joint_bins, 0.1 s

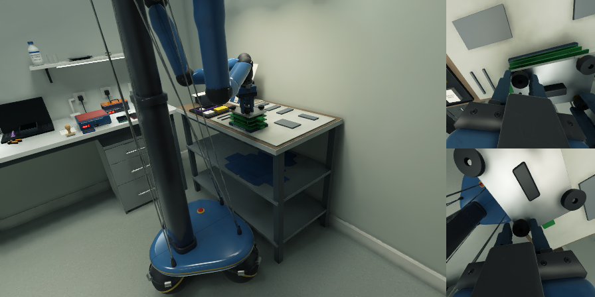R joints -32 -6 112 0 -105 -36, 345 -51 902, 0 0 -100, 93 -38 0, 38. L joints -22 6 98 0 -104 -3, 443 69 901, 0 0 -100, -42 -91 0, 38. Torso joints 778. Base. Camera -430 -992 1296, 49 75 -44, 81 -58 -10

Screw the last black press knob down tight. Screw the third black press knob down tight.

128 128 128 128 128 86 55 128 128 128 128 128 170 55 128 128 128 128
